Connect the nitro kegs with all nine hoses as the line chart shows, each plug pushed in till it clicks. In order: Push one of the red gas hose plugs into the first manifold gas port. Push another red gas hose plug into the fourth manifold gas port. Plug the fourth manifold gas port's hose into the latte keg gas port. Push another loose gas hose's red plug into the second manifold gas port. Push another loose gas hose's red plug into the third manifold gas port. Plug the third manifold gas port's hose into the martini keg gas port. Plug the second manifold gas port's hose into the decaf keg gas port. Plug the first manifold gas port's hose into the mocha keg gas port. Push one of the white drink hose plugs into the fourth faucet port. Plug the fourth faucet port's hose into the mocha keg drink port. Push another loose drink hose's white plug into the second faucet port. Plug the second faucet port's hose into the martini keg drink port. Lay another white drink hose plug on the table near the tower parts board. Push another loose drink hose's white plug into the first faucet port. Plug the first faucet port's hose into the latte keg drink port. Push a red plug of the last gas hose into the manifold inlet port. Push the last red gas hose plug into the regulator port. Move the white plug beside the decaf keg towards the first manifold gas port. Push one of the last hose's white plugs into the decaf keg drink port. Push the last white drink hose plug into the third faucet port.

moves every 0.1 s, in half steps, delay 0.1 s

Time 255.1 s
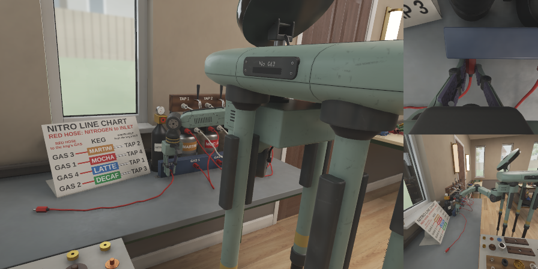C514 R466621538493599512586500550019e559547521

hold
hold
hold
hold
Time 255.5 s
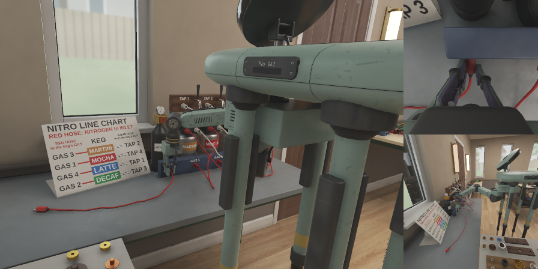C514 R466621538493599511586500550018e559547521

R496500508500498500500
R492500513499496498500
R488502521
R483502527505500504500
R483504530
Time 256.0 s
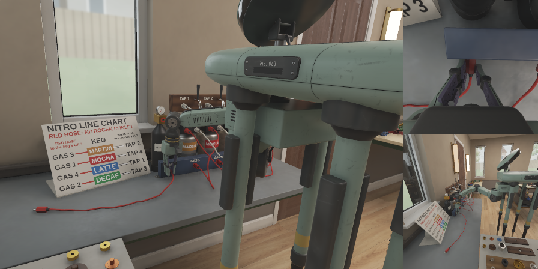C514 R466621539495599509586500552018e558548521

hold
R485504526
R486504525e497496500
R490502517505498504500
